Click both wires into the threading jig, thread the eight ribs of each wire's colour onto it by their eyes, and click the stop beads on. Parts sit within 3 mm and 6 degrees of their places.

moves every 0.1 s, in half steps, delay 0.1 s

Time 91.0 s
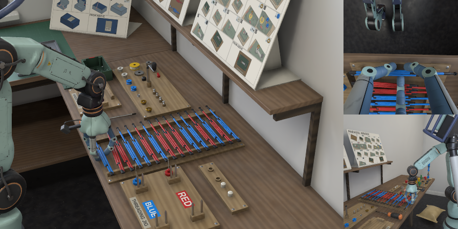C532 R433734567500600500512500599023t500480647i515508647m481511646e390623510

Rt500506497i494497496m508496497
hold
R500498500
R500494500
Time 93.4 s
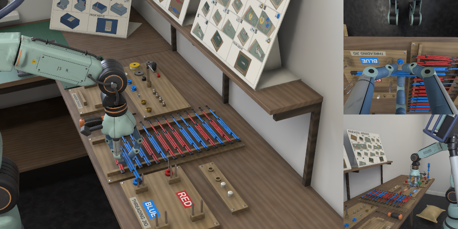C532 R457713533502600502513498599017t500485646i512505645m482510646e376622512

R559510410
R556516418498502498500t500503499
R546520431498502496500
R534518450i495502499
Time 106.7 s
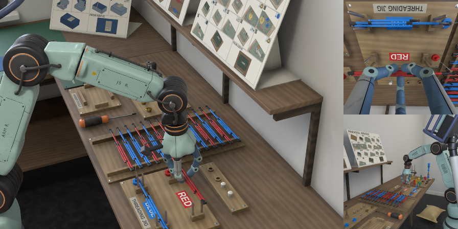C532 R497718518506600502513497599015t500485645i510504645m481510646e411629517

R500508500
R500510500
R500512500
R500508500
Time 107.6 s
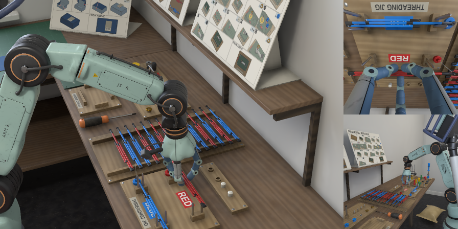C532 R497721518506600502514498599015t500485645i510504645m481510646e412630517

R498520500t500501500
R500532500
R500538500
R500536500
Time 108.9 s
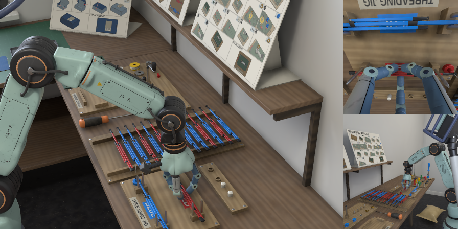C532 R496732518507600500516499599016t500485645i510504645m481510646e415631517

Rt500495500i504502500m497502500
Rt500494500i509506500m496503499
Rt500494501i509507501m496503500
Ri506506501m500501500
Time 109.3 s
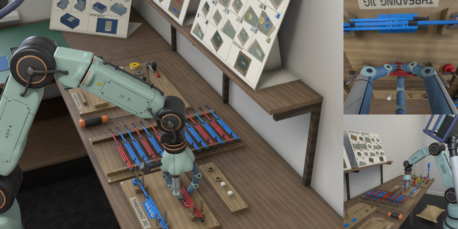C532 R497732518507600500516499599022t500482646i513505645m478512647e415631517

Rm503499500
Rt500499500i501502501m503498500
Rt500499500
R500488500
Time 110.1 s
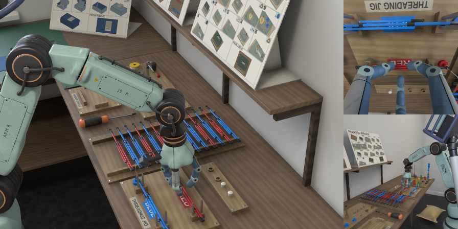C532 R496725518507600500516499599032t500476646i521512647m479512646e412630517

R455452555
R439480576500498504500
R432494581
R430500583502500504500
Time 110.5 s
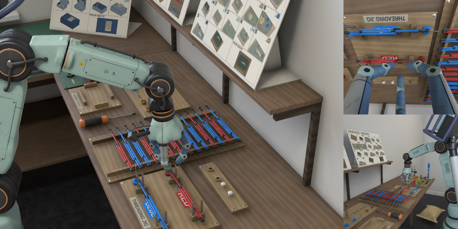C532 R487713528506600500515499599032t500476646i521512647m479512646e401626518

R428500584502500504500
R430500585
R430502585502498504500
R432504583501498506500
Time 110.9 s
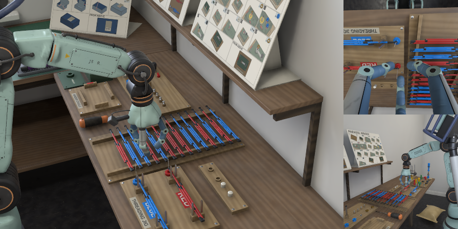C532 R474713544504600499515500599032t500476646i521512647m479512646e393624516

R432506585
R432512581502500504500
R440526570502500504500
R455534555
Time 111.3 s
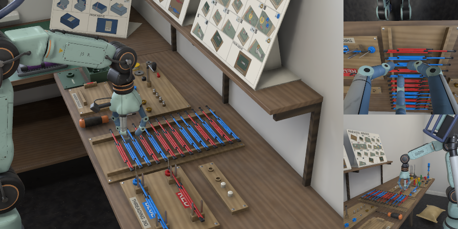C532 R457714564502600499514501599032t500476646i521512647m479512646e392623514

R469530539
R479520522
R491510509502498502500
R498504502502498502500
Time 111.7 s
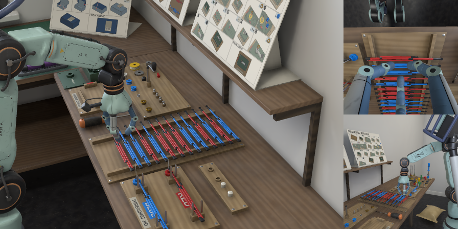C532 R449720573501600499515501599032t500476646i521512647m479512646e394624515

hold
hold
R490512519500500502500
R477526540500502504500
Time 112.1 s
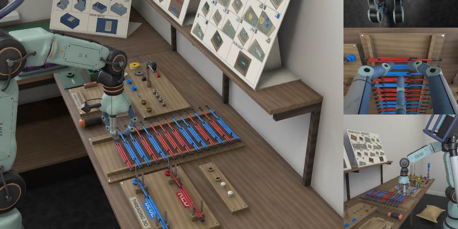C532 R449720573500600500514500599032t500476646i521512647m479512646e394624515

R468536553500502504500
R465540556500500504500
R471534547499500506500
R480524532
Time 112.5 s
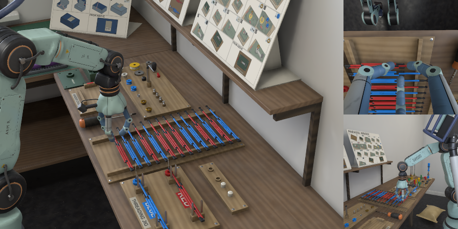C532 R444726581498600499515502599032t500476646i521512647m479512646e399626521

R490518515500500502500
R492518501500498502500
R470512484500488500500
R449504470500476500500
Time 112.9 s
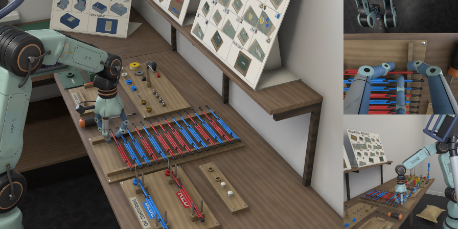C532 R440731587495600498514503599032t500476646i521512647m479512646e402627525

R473498475502474500500
R510500483500478500500
R529506477502488496500
R530510463505496493500
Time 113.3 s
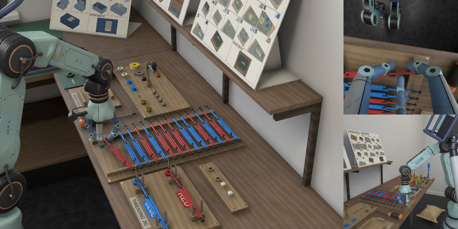C532 R435732582496600497497503600032t500476646i520512647m479512646e399625521

R534508450
R534504448500500496500
R522502466
R508500487
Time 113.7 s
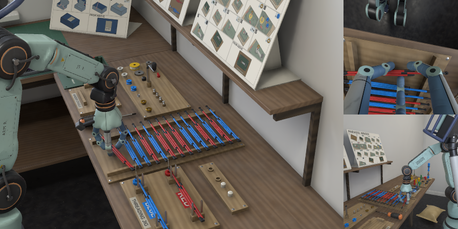C532 R442734573499600500495500600032t500476646i520512647m479512646e396624517

hold
hold
Rt500505500i496497500m504498500
hold
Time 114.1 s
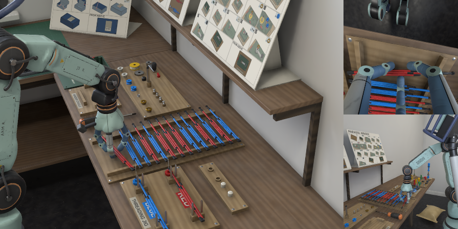C532 R443734571500600500495500600031t500476646i520512647m479512646e395624516

Ri496497500m504498500
Rt500505500i495497500m504498500
Rt500505500i495498500m499500500
Rt500505500i499500500
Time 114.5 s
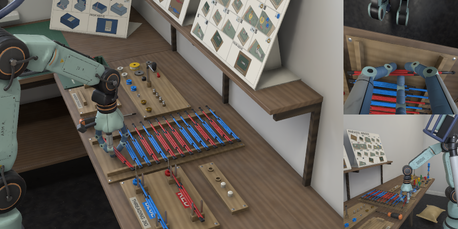C532 R443734571500600500495500600023t500481647i516509647m482510647e396624516

Rt500502499i496499498m506497498
Rt500503498i493497496m512493495
R500498500i493496496
R500488500t500504498i493497497m510494496
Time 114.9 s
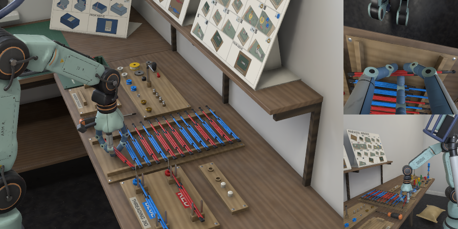C532 R443734571500600500495500600019t500484646i514507646m482510647e396624516

R502472498i493500498m509495496
R502450498i494502499
R505432494
R518422482500504500500
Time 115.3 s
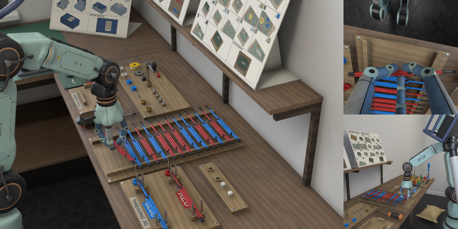C532 R444726571500600500495500600017t500485646i512505646m482510647e393624514

R538426466500506500500
R556452446500506498500
R568478431500508498500
R575494428500508498500i494503498m509494496
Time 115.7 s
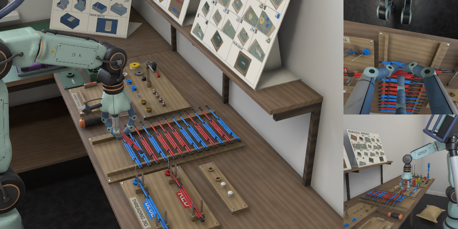C532 R453713562501600501499499600017t500485646i512505646m482511647e388623510

R575500426498506498500
R577502424498506496500
R575502426500508496500i495498497
R575502426498508496500
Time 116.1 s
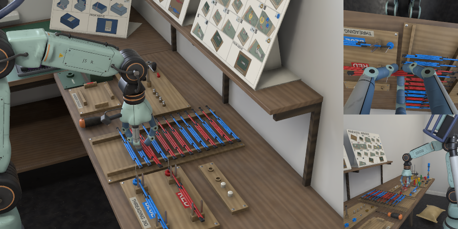C532 R467713548502600502504498600017t500485646i512506645m482510647e390623515

R577502426498508496500
R575506426498508496500
R575512426498506496500
R566518435500506498500
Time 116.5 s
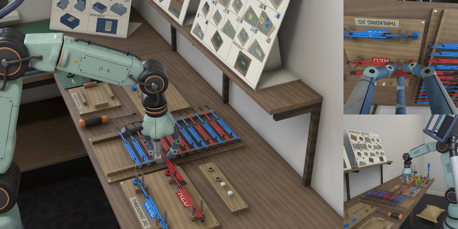C532 R484713532504600502510498600016t500485646i512504644m482510647e399625518

R554520446500508498500t500504498i495501499
R541518460
R527512475
R514506487
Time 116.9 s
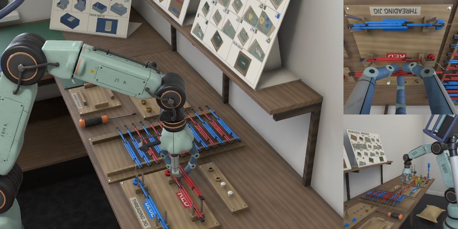C532 R496717520505600503514497599016t500486645i512504645m482510647e410629517

R504502496
R500502500498500498500
hold
hold
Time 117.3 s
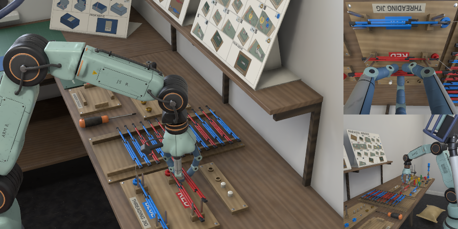C532 R497717519506600502514497599016t500486645i512504645m482510647e411629517

R500500498
R502502498t500503499i494502498
R502504498
R500506500
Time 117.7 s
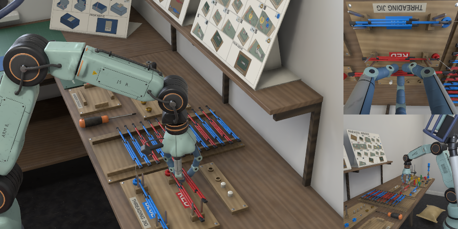C532 R498718519506600502514497599016t500486645i512505645m482510647e411629517

R500508500
R500508500
R500510500
R500510500
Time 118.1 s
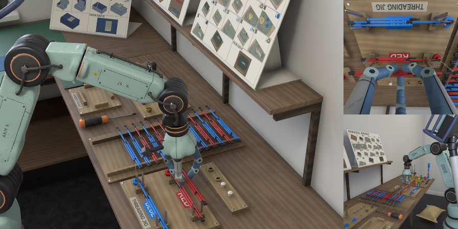C532 R498719518506600502514497599016t500486646i511505645m482510647e412630517

R500508500
hold
hold
R500492500
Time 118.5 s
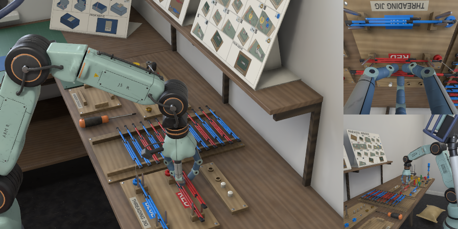C532 R498720518506600502514497599016t500486646i511505645m482510647e412630517

R500486500
hold
R500496500
hold
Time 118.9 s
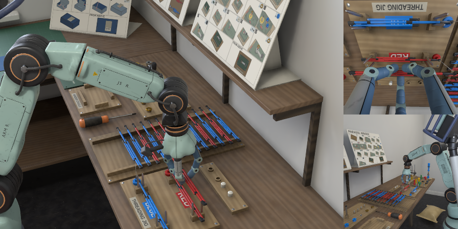C532 R498719518506600502514497599016t500486646i511505645m482510647e412630517

hold
R498496498498500500500
R494494497496500498500
R496496500496500498500
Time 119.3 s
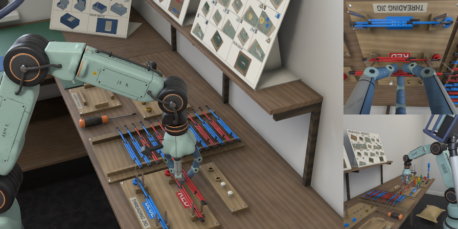C532 R497718518506600501514498599016t500486646i511505645m482510647e411629517

R498500500
R500506500
R500508500
R500510500i495503499m510493496
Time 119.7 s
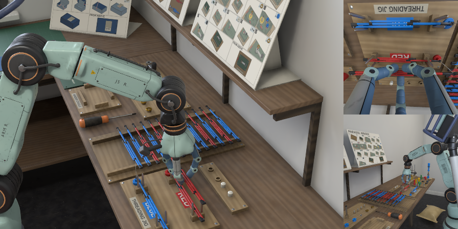C532 R497719518507600500514499599016t500486646i511505645m482510647e410629517

R500510500
R500506500
hold
hold
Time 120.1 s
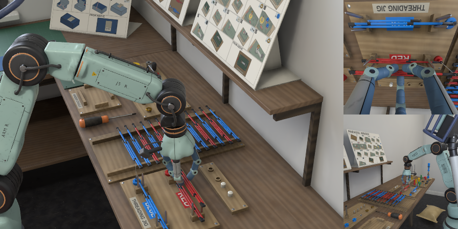C532 R497720518507600500514500599016t500486646i511506645m481510648e411629517

R498502500i496498498m510495495
R498506500502500500500
R498514500
R500522498
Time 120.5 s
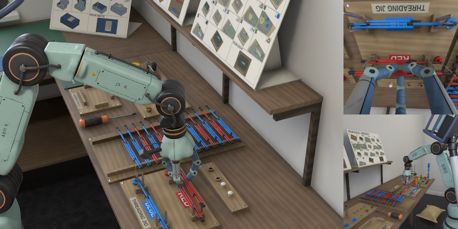C532 R497721518507600500514499599015t500486646i511504645m482510647e411629517

R500530498
R500534500i496501499
R500532500
R500526500
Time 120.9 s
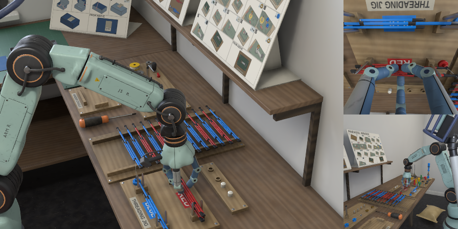C532 R497727518507600500514499599015t500486646i511504644m482510647e413630517

R500518500
R500512500i496502499m509493496
hold
hold
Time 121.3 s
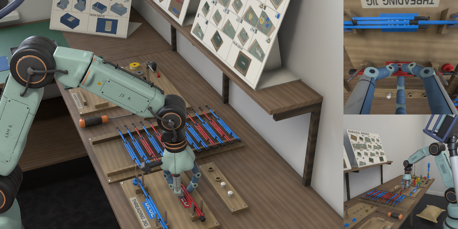C532 R497731518507600500514499599015t500486646i511504645m482510647e415631517

hold
Rt500502499i498501499m505497498
Rt500499500i500499500m501500500
Rt500498500i502501500m498501500
Rt500496500i504503500m497502500
Rt500492500i508506501m495503499
Ri507506501m497502499
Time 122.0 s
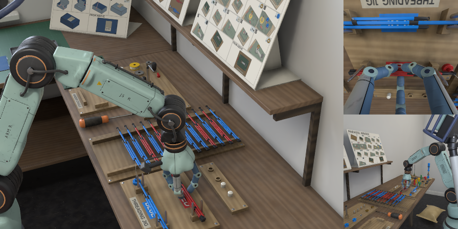C532 R497731518507600500514499599020t500484646i513505645m479511648e415631517

Rt500495501i505505502m501500500
Ri503503501m502499500
hold
hold
